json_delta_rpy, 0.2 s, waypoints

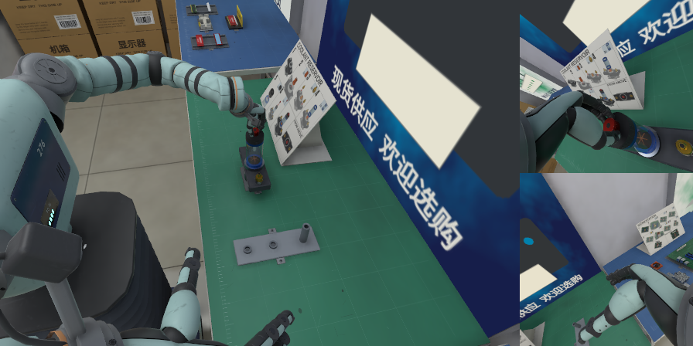R 363 -305 528, 44 76 -48, 71 -63 -33, 81, tips 13 -10 103, 18 89 104, 3 90 105. L 509 279 209, 0 1 -100, -72 -70 -1, 18, tips 13 -23 104, 20 -53 105, 5 -54 104. Base. Camera 352 -412 801, 17 65 -74, 98 -22 3

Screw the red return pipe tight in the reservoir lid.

{"right": {"position": {"x": -0.4, "y": 0.9, "z": 0.4}, "rotation": {"roll": -0.1, "pitch": 0.0, "yaw": 0.0}}, "left": {"position": {"x": -0.8, "y": 0.4, "z": -0.3}, "rotation": {"roll": -0.3, "pitch": -0.3, "yaw": -23.5}, "grip": 0.04, "thumb": {"thumb_x": 1.0, "thumb_y": -14.0, "thumb_z": -4.0}, "index": {"index_x": -1.0, "index_y": 7.0, "index_z": -2.0}, "middle": {"middle_x": -1.0, "middle_y": 6.0, "middle_z": -2.0}}}
